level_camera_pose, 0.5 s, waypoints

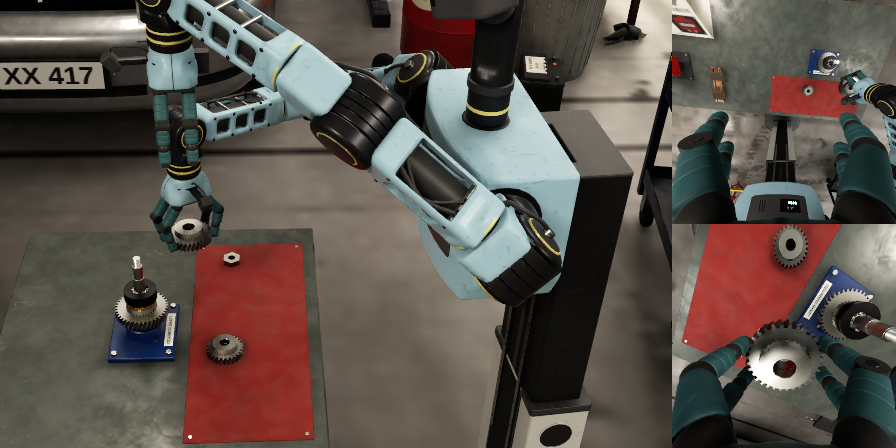R -238 1101 1465, 1 100 0, -83 1 -55, 67, tips 19 -41 131, 19 42 131, -19 41 131, -19 -40 131. L -200 721 1191, 0 100 0, -16 0 99, 112, tips 19 66 131, 19 -66 131, -19 -66 131, -19 66 131. Base. Camera 1278, 2 59 81, 100 -3 0
R440775616501600500417501445067t500500500i500500500m500500500r500500500 L450680548500600500484500599112t500500500i500500500m500500500r500500500 B500500500

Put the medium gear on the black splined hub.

R423763598500600500417500445052t499523496i500460490m500462491r500538490
